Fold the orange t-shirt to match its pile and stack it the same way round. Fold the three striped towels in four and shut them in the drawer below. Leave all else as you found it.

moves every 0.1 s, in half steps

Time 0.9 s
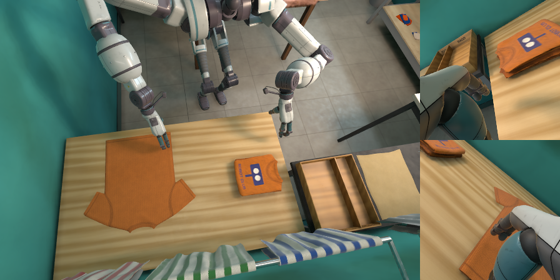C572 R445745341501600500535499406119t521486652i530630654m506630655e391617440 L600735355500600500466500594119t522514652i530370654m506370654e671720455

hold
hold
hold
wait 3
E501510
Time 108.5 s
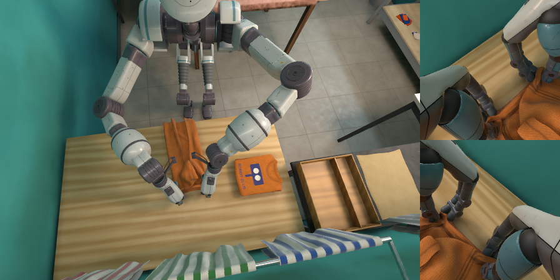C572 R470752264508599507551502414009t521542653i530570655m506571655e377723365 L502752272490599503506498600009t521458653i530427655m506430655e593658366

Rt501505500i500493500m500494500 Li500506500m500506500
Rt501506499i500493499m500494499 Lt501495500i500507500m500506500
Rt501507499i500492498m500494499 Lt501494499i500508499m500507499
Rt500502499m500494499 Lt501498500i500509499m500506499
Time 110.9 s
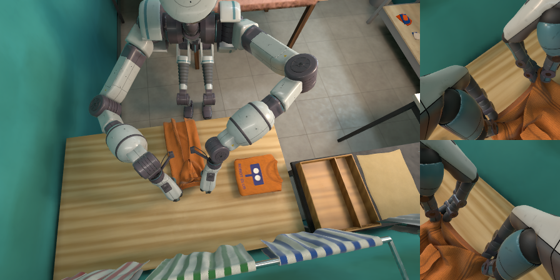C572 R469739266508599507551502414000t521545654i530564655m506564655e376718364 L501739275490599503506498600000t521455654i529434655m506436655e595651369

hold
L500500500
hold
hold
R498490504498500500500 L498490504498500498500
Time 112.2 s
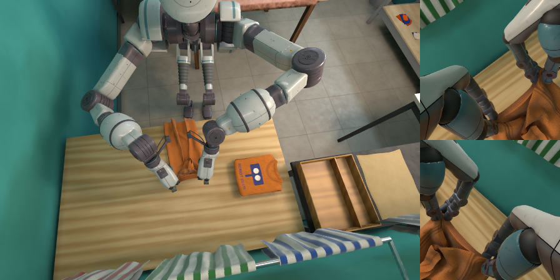C572 R467727276510599494551490414000t521545654i530564655m506564655e366716369 L499727284493599490506511599000t521455654i529434655m506436655e601648374

R491474535490502497500 L493474535492502499500e517498513
R491476537490502497500 L491476537490502499500e521512510
R491478539492502497500 L493480539490502497500e519514508
R491482541492500499500 L491482539490502497500e513502509
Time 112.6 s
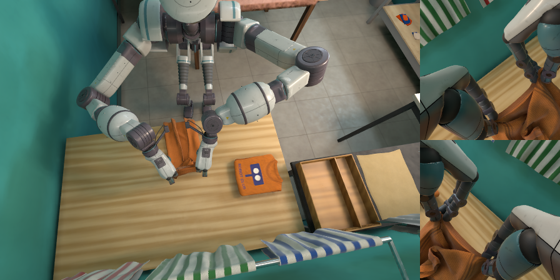C572 R465722283512598487549483415000t521545654i530564655m506564655e359716374 L498722291495598483507518598000t521455654i529434655m506436655e605649376

R489484541492500499500 L491482539492502497500
R493486535492500499500 L491486535494500499500
R494490527494502499500 L494490527494500499500
R497496514 L497498514
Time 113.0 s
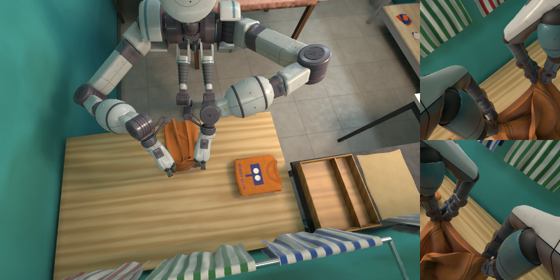C572 R464720290513597481548477415000t521545654i530564655m506564655e354717378 L496719297496597477508523597000t521455654i529434655m506436655e606648378

R498500504500500500500 L500500504
hold
hold
hold
B499500500
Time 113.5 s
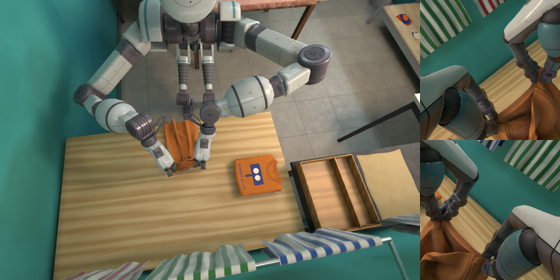C572 R464720290513597482549478416000t521545654i530564655m506564655e354717379 L496720297496597478508523597000t521455654i529434655m506436655e607648378

B492499500
B479496500
B464493501
B451490501
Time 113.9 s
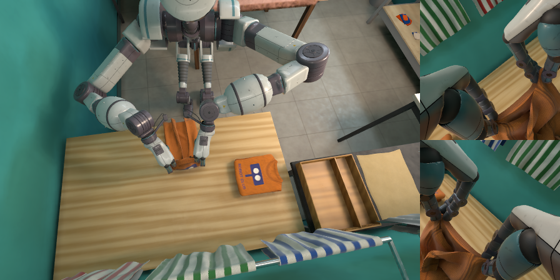C572 R463721296513598482549478415000t521545654i530564655m506564655e353717385 L495721303496598478508522597000t521455654i529434655m506436655e605648385

B442489501
B437488501
B435488501
B437488501
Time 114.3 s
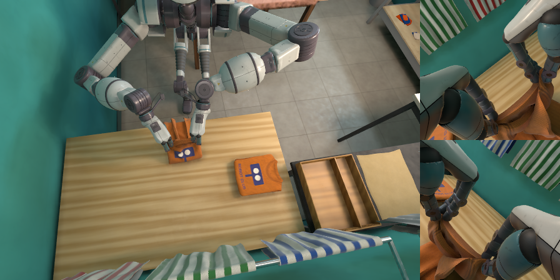C572 R458720321513597482549478416000t521545654i530564655m506564655e348717409 L490720329496597478508522597000t521455654i529434655m506436655e600648410

B443489501
B452490501
B465493500
B479496500
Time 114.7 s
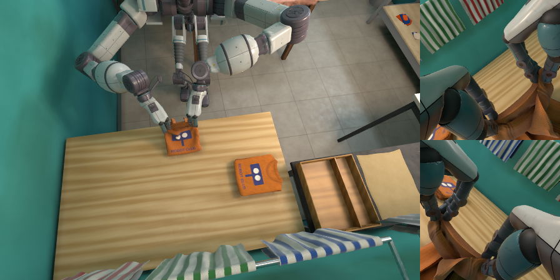C572 R453719342513597481549477416000t521545654i530564655m506564655e343717429 L486719350496597477508523597000t521455654i529434655m506436655e596648430

hold
hold
B503501500
B508501500
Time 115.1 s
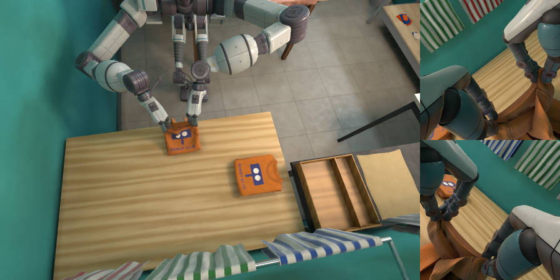C572 R454720342513597482549478416000t521545654i530564655m506564655e343717430 L486720349496597478508522597000t521455654i529434655m506436655e596648431

B508501500
hold
hold
hold
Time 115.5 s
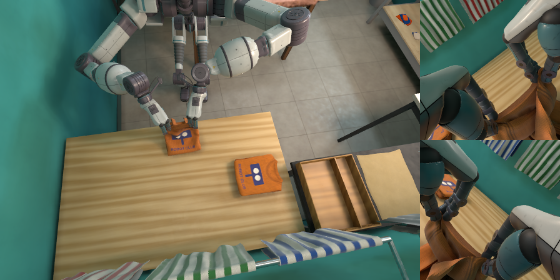C572 R454720340513598482549478416000t521545654i530564655m506564655e344717428 L486720347496597478508522597000t521455654i529434655m506436655e596648429

hold
hold
hold
hold
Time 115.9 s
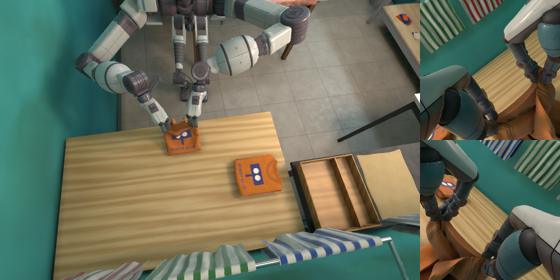C572 R454720340513597482549478416000t521545654i530564655m506564655e344717428 L486720348496597478508523597000t521455654i529434655m506436655e596648429

hold
hold
hold
hold
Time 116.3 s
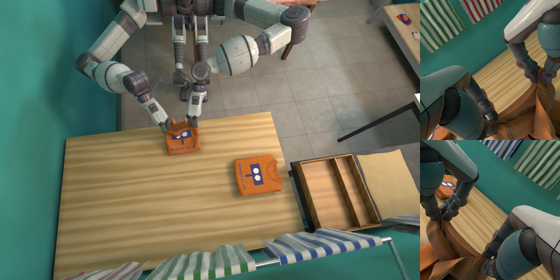C572 R454720340513597482549478416000t521545654i530564655m506564655e344717428 L486720348496597478508523597000t521455654i529434655m506436655e596648429

hold
hold
hold
R497506508494500498500 L497506508494500498500
R493512519488500497500 L495512516488500497500
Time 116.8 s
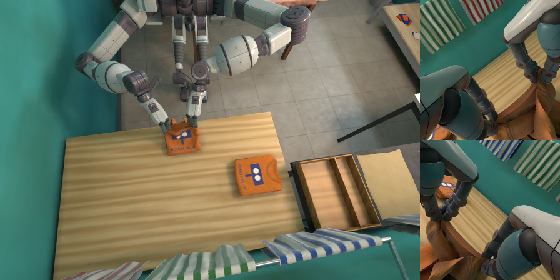C572 R454720341514597479549475416000t521545654i530564655m506564655e343717429 L486720349497597475508525597000t521455654i529434655m506436655e596648429

R490520529482502495500 L492522527482502495500
R489522533478502496500 L491524533478502496500
R489528535476502496500 L491530535475502494500e495520488
R489530535475502494500 L491530533473502494500e489522485
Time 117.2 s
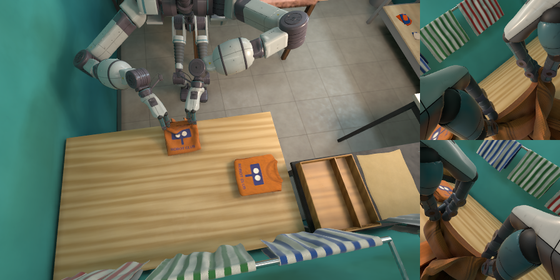C572 R452725347516592464547461421000t521545654i530564655m506564655e336723438 L484725354499592461510539591000t521455654i529434655m506436655e596652428

R491532533475502494500 L490532529473502494500e484526481
R490534531475502494500 L490534529475502494500
R492532529476500496500 L492534527475502494500
R492534527476500496500 L494534525475500494500
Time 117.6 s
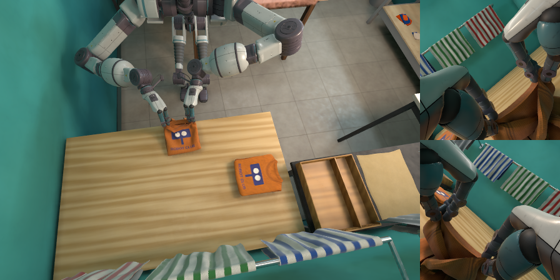C572 R450730353519584449545447428000t521545654i530565655m506564655e330730450 L483731359502584445513554583000t521455654i529434655m506436655e594658424

R494536525476502496500 L494536525476500496500
R494538525475502494500 L494538523478500496500
R496540522475502494500 L496540522477502494500
R496540522476500496500 L495540518477502494500e468532474
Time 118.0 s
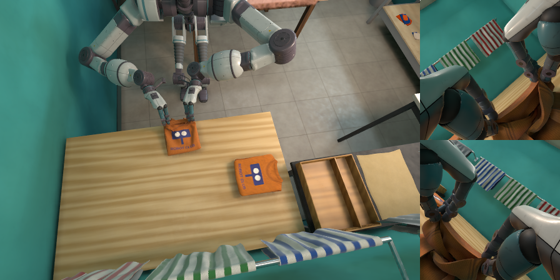C572 R449737357522574436541434438000t521545654i530565655m506564655e328740461 L482737363504574432516566573000t521455654i529434655m506437655e590667419

R496544520476500496500 L495542518475500494500e468540473
R495542518478502496500 L495540516478500496500e474556478
R497536514482502495500 L499536514482500495500e493568489
R501528510486502497500 L501528510486500497500e500556494
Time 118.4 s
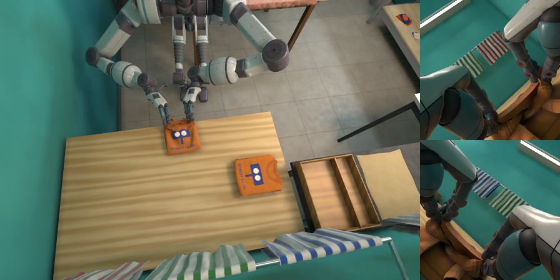C572 R448744360523563426539425448000t521546654i530565655m506564655e329751473 L481744366506563423518576563000t521455654i529434655m506437655e586677415

L500516504e496534496
R498506500496500500500
R498500498498500500500
hold
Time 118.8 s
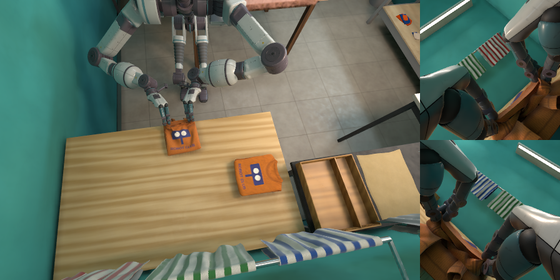C572 R448745360523561424539423450000t521546654i530565655m506564655e330754476 L481745366506561421518577561000t521454654i529434655m506437655e586681415

hold
hold
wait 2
R500500502 L500500502e508510503
R500500504t502515495i500490496m500498498 L500500504t502485495i500509496m500504497e515522507
